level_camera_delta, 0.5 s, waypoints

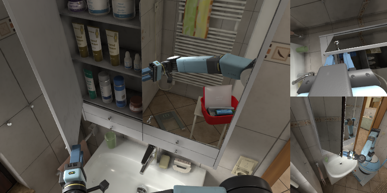R -239 621 415, -18 0 98, 0 -100 0, 30. Camera 1953, 0 66 75, 100 1 0

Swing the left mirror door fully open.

R391500503501499500500
